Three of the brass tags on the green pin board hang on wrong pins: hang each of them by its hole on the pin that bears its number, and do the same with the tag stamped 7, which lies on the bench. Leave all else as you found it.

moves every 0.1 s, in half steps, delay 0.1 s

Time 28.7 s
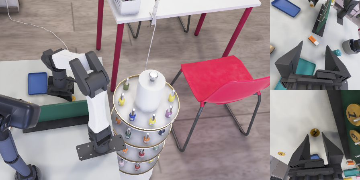C552 R466807467502600504497504400042 L392785425581553525543475413075

R493520496499496502500
R495518495
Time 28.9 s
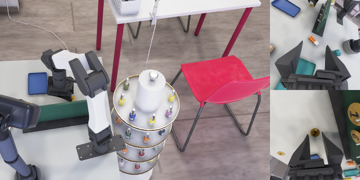C552 R466808467502600504498504400042 L392785425581553525543475413075

R497518495
R496520493496498501500
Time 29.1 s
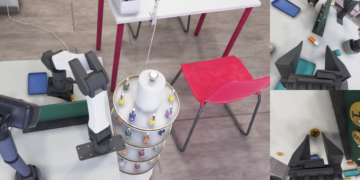C552 R466809467501600505498505400042 L392785425581553525543475413075

hold
R496516493496498501483
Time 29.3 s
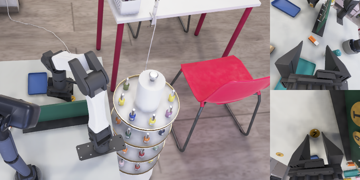C552 R466810467501600504498505400042 L392785425581553525543475413075

hold
hold
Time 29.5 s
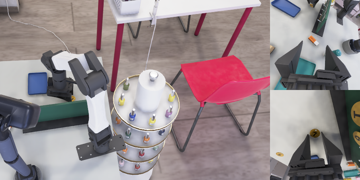C552 R465810467501600505498505400031 L392785425581553525543475413075

hold
R497516488
R497516488494498501490
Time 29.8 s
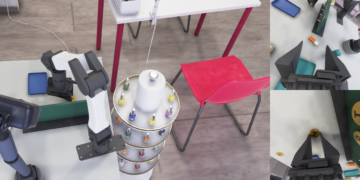C552 R466810467501600505498505400031 L392785425581553525543475413075

hold
hold
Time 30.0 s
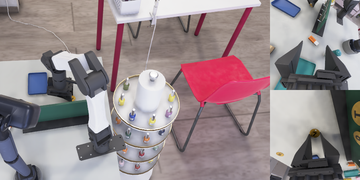C552 R466809467501600505498505400031 L392785425581553525543475413075

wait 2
R495496495499498502500
R492478500503496505500
R490470502
R488470501503500505500
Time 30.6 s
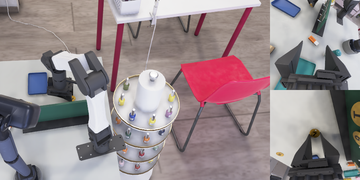C552 R466808467501600505499505400031 L392785425581553525543475413075

R482478494500512502500
R478484485498526500500
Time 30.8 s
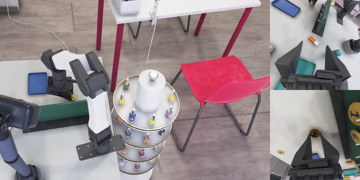C552 R466807466501600505498505400031 L392785425581553525543475413075

R473480482496540501500
R471476480494548499500
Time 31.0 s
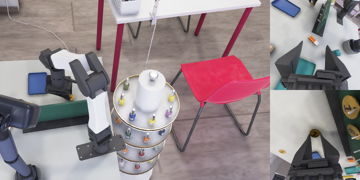C552 R464805465501600506490506401031 L392785425581553525543475413075

R467472475493556498500
R464470470493560498500
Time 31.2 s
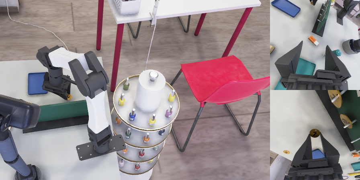C552 R461803464501600504474504404031 L392785425581553525543475413075

R461470468494562499500
R459468467494564499500
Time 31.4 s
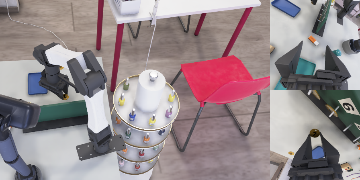C552 R457799461503600502450503413031 L392785425581553525543475413075

R457466467494564499500
R460466469496562499500
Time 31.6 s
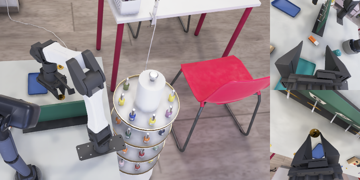C552 R455797458503600501436502423031 L392785425581553525543475413075

R461470468496556499500
R466476463493550498500
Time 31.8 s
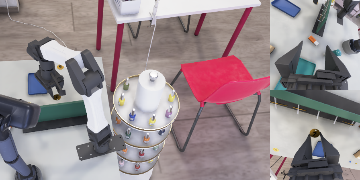C552 R450793455503600499418502442031 L392785425581553525543475413075

R476480459494544499500
R484484459494536499506
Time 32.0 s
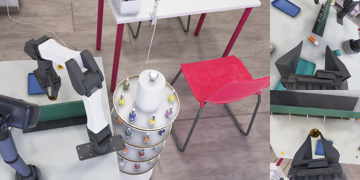C552 R448791453503600498412501453031 L392785425581553525543475413075

R490488465496526501500
R495492470498518500500
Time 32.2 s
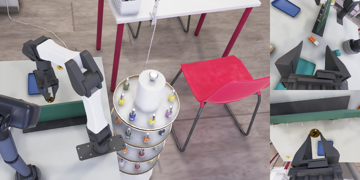C552 R445790449503600496405501467031 L392785425581553525543475413075

R498494474498512499500
R497494480
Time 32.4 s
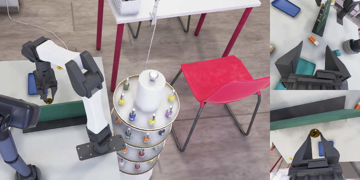C552 R445790447503600495404502473031 L392785425581553525543475413075

R499494486498504500500
hold
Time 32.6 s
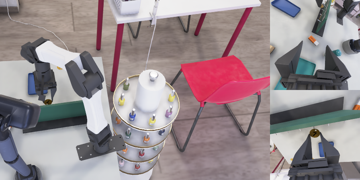C552 R445790446503600495403502474031 L392785425581553525543475413075

hold
R501512498496500501500
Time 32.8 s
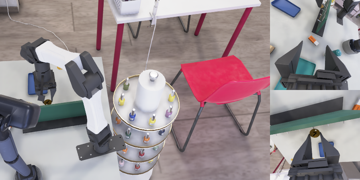C552 R444790446503600495403502475031 L392785425581553525543475413075

R499526504496500499500
R500532502
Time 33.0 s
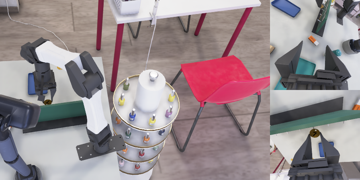C552 R444791446503600495403502475031 L392785425581553525543475413075

R504534499495500495500
R508532490494500493500
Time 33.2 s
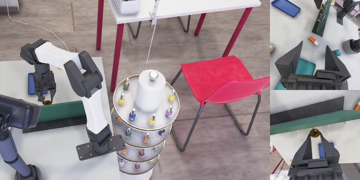C552 R444793447503600495403502475031 L392785425581553525543475413075

R508534484492500492500
R511524479
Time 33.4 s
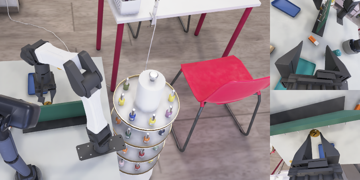C552 R444794446504600494403502474031 L392785425581553525543475413075

R513510478493500496500
R511506477
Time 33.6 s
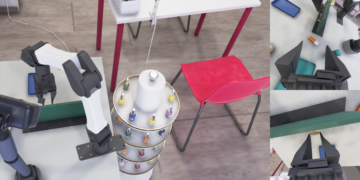C552 R445795445505600492403503475031 L392785425581553525543475413075

R510504475493498498500
R508504475496498499500
